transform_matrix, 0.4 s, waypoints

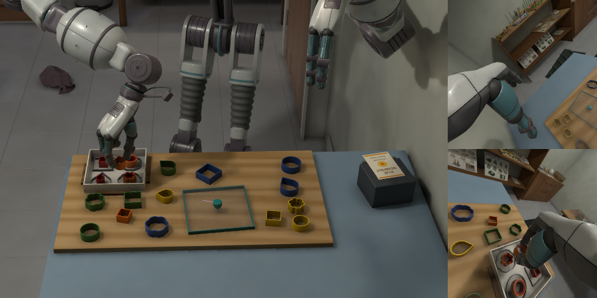R 668 -80 883, 0 0 -100, 85 -52 0, 13, tips 21 34 153, 23 81 155, 9 55 81. L 714 441 1279, 0 0 -100, -100 0 0, 119, tips 21 13 152, 30 -130 154, 6 -130 154. Base. Camera 2160 613 2077, -79 -21 -58, -27 96 1
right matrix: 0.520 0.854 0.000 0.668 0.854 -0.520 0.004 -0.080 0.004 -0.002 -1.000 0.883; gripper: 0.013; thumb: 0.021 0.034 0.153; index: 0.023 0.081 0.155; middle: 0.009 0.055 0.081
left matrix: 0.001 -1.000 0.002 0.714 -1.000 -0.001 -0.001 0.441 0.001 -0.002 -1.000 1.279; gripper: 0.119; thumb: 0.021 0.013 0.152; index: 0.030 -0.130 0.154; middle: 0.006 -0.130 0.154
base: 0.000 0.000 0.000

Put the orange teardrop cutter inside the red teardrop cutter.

right matrix: 0.729 0.685 0.002 0.688 0.685 -0.729 -0.003 -0.131 -0.001 0.003 -1.000 0.872; gripper: 0.000; thumb: 0.022 0.040 0.152; index: 0.024 0.075 0.154
left matrix: 0.001 -1.000 0.001 0.714 -1.000 -0.001 -0.001 0.441 0.001 -0.001 -1.000 1.279
